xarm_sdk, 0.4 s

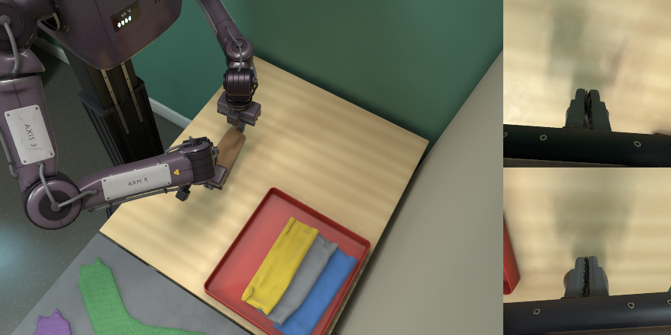R 304 -32 885, -4 13 -99, -96 -28 0, 4. L 246 157 883, -1 1 -100, 96 28 0, 6. Base. Camera 722 -386 1957, -30 38 -88, 76 64 2
right.set_servo_cartesian([304.4, -32.4, 885.3, -179.9, 8.0, -73.6])
right.set_gripper_position(34)
left.set_servo_cartesian([245.6, 157.5, 883.1, -179.8, -0.4, 106.1])
left.set_gripper_position(45)
base.move(0.0, 0.0, 0.0)

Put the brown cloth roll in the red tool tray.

right.set_servo_cartesian([325.2, -45.3, 895.9, -180.2, 8.2, -74.4])
right.set_gripper_position(32)
left.set_servo_cartesian([269.2, 145.9, 893.7, -179.8, -0.4, 105.6])
left.set_gripper_position(35)
base.move(-0.1, 0.2, 0.0)
